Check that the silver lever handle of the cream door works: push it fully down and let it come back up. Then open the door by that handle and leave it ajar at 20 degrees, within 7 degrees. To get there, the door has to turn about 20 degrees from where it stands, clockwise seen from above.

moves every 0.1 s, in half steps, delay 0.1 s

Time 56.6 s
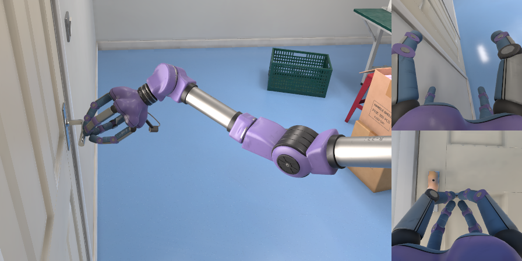C533 R435660487419556483478443421015t500482679i518500679m500517679r482500679 L491733276472548584585471544195t500610679i610500679m500390679r390500679

R487508498
R492510497504500500500
R495510498508500503500r501499500
R496518497515500503500
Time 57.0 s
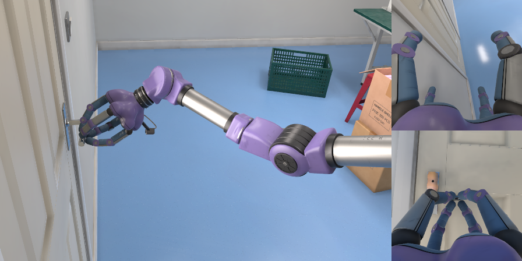C533 R433662487419556484478445419015t500483678i518500679m499518679r482501679 L491733276473547584585471544195t500610679i610500679m500390679r390500679

R497528499522500504500
R497538499530500505500r501498500
R496542502535500506500t500498501m502498499r501497500
R496544505538500507500
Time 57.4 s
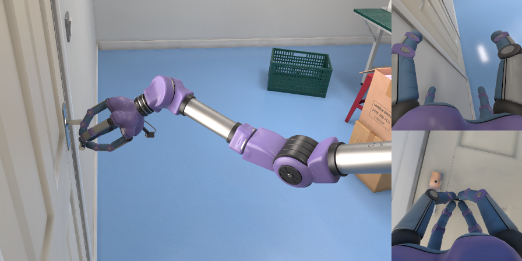C533 R433666487416555494480459411016t500484678i518500679m499519680r482502679 L491733276472547584585471544195t500610679i610500679m500390679r390500679

R495546507538500507500t500498502r501495500
R497544511537500506500m502497499
R496542514534502505500
R495540516531502504500m503496498r501493500
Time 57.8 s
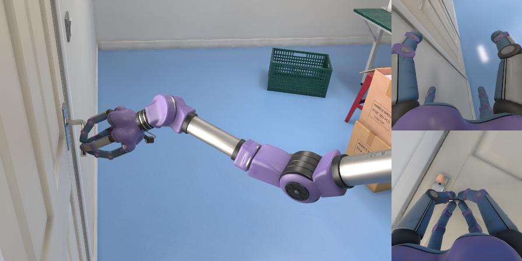C533 R432672489413549508482484403018t500482680i518500679m499519680r482503678 L491733276472547584585471544195t500610679i610500679m500390679r390500679

R495536516527500504500r501492501
R495530516522500502500m502496498
R496524514514502502500m502495498r500491501
R497520511509502500500t500500499r500490501
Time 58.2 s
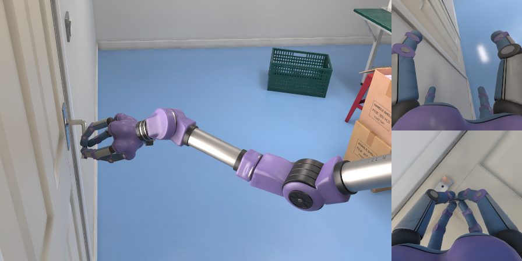C533 R432676491411543516482500402018t500482680i518500679m500519680r483504678 L491733276472547584585471544195t500610679i610500679m500390679r390500679

R497520511r500489501
Rt500501499m503494497r500488501
Rr500487501
Rm503493497
R496516509495502496500r500486501
R498510505487502493500t500502499r499485501
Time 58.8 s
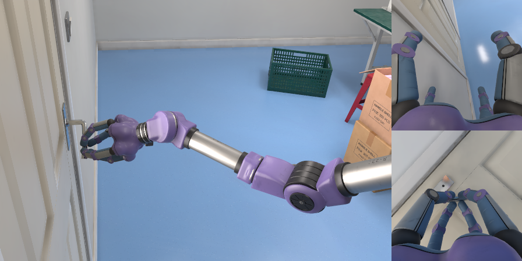C533 R432676491411542517482503402018t500481679i518500679m499519680r483503678 L491733276472547584585471544195t500610679i610500679m500390679r390500679

R498502501479502491500m503493496
R500492496472500490500t500503499i499501500r499485501
R501482493466500491500
R501476493463500490500t500504498i498503499r499486500
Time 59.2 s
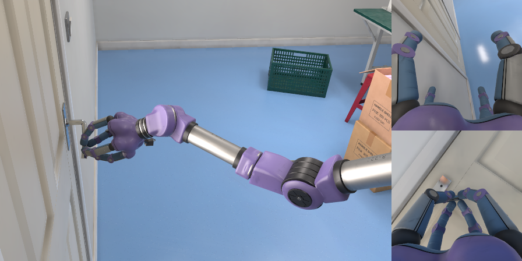C533 R432674490413547512482490402016t500480680i519498679m500516678r483501679 L491733276472547584585471544195t500610679i610500679m500390679r390500679

R500476496461500491500t500505498m502497499
R499474498461500491500i497504499m502498499
R498476501464502492500t500506497
R498476501469502492500t500506497m503499500
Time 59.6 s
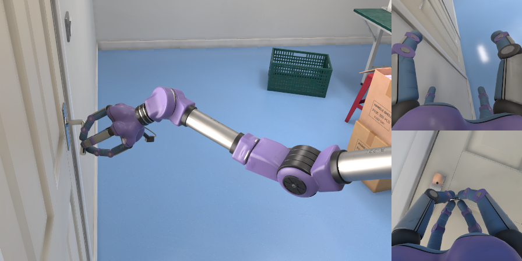C533 R433669487415552500481469407015t500480680i519498679m500515678r482500679 L491733276472547584585471544195t500610679i610500679m500390679r390500679

R496478502471500493500t500506497i497504499m503499500
R497482504474500493500t500506497m503500500
R499486503481500494500i497504499r501488499
R504490503489500497500t500507497m503500500
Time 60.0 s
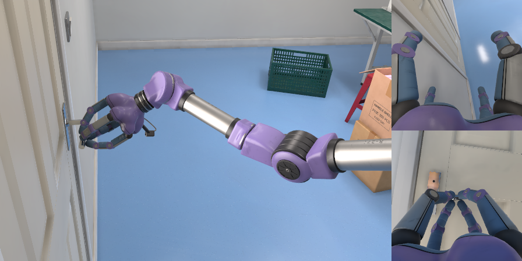C533 R433663487418555486479448417015t500481680i518499679m500516678r481499680 L491733276472547584585471544195t500610679i610500679m500390679r390500679

R509492504495500498500i497504499r502489499
R512492505i497504498m502500500r503491498
R512492505497500499500i498501499m499501501r505492497
R511494503t500503498i501498500m498501501r507494496
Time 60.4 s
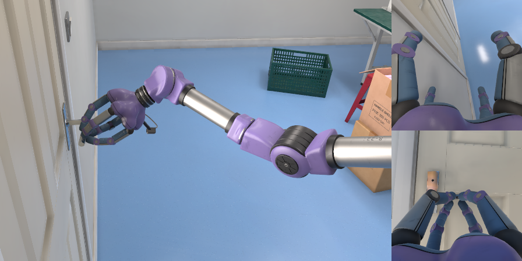C533 R434661487419556483478444420013t500484679i516502679m502516678r478496681 L491733276472548584585471544195t500610679i610500679m500390679r390500679

R508498503t500498501i502497501r506495496
Rt500496502m499501500r505501497
Rt500496502r501502500
Rr500504500
